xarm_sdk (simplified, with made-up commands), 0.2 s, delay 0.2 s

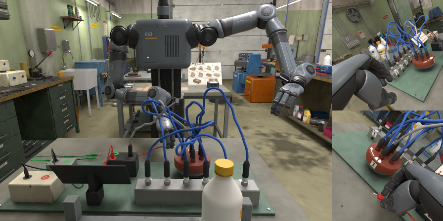R 431 50 77, -2 8 -100, 96 27 0, 4, tips 16 36 124, 24 57 125, 6 56 124, -13 42 60. L 420 470 222, 17 -39 -90, -82 45 -35, 24, tips 16 -27 124, 25 -67 125, 6 -67 125, -13 -41 66. Base. Camera 1281 106 473, -96 -8 -28, -8 100 -1
right.set_servo_cartesian([431.1, 50.1, 76.7, 179.9, -4.7, 105.7])
right.set_gripper_position(34)
right.move_thumb(16.5, 36.2, 123.5)
right.move_index(24.4, 56.7, 124.7)
right.move_middle(5.6, 56.4, 124.4)
right.move_ring(-13.4, 41.7, 60.5)
left.set_servo_cartesian([419.9, 470.1, 222.0, -159.1, -14.4, -123.9])
left.set_gripper_position(210)
left.move_thumb(16.2, -26.7, 123.6)
left.move_index(25.3, -67.0, 124.6)
left.move_middle(5.6, -67.0, 124.6)
left.move_ring(-13.2, -40.7, 66.2)
base.move(0.0, 0.0, 0.0)

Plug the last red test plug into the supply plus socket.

right.set_servo_cartesian([430.7, 9.1, 120.6, 178.7, 8.6, 115.0])
right.set_gripper_position(0)
right.move_thumb(17.6, 42.8, 121.6)
right.move_index(24.4, 52.6, 123.4)
right.move_middle(5.6, 53.8, 123.0)
right.move_ring(-13.3, 41.7, 60.5)
left.set_servo_cartesian([419.9, 469.8, 222.1, -159.1, -14.3, -123.9])
left.set_gripper_position(209)
left.move_thumb(16.3, -26.6, 123.6)
left.move_index(25.2, -67.0, 124.6)
left.move_middle(5.6, -66.2, 124.7)
left.move_ring(-13.3, -41.0, 65.4)
